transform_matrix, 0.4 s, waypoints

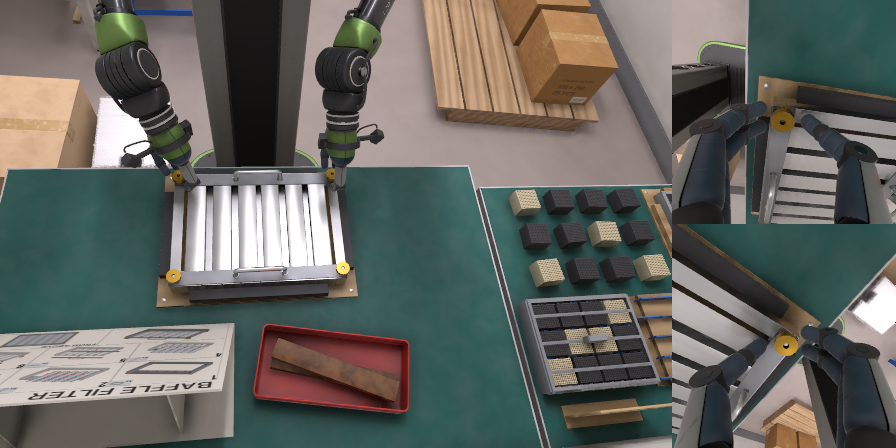R 267 -149 56, 0 0 -100, -77 -64 0, 38, tips 0 -28 145, 12 27 146, -12 27 147. L 263 160 56, 0 0 -100, 100 7 0, 38, tips 0 28 146, 12 -27 147, -12 -27 147. Base. Camera 787 3 877, -44 16 -88, 9 99 14
right matrix: 0.642 -0.767 0.001 0.267 -0.767 -0.642 -0.001 -0.149 0.001 0.000 -1.000 0.056; gripper: 0.038; thumb: 0.000 -0.028 0.145; index: 0.012 0.027 0.146; middle: -0.012 0.027 0.147
left matrix: -0.072 0.997 -0.002 0.263 0.997 0.072 0.001 0.160 0.001 -0.002 -1.000 0.056; gripper: 0.038; thumb: 0.000 0.028 0.146; index: 0.012 -0.027 0.147; middle: -0.012 -0.027 0.147
base: 0.000 0.000 0.000

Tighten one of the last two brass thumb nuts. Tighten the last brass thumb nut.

right matrix: 0.981 -0.193 -0.001 0.266 -0.193 -0.981 0.000 -0.148 -0.001 0.000 -1.000 0.060; thumb: 0.000 -0.029 0.145; index: 0.012 0.027 0.147; middle: -0.012 0.027 0.146
left matrix: -0.679 0.734 -0.006 0.262 0.734 0.679 -0.005 0.161 0.000 -0.008 -1.000 0.060; index: 0.012 -0.028 0.147
